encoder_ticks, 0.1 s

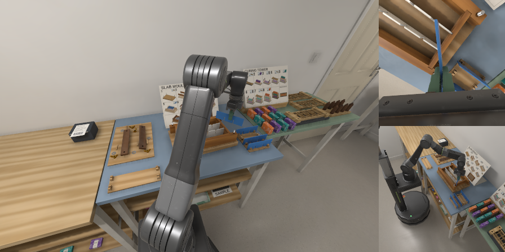R joints 39 43 57 0 79 -81, 493 -431 1025, 1 0 -100, 68 -74 0, 3. Torso joints 437. Base. Camera -85 -25 1490, 76 -20 -62, -26 -97 0
2489,2542,2696,2050,2950,1123,3,437,0,0,2048

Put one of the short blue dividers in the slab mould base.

2442,2508,2756,2050,2925,1325,0,437,0,0,2048
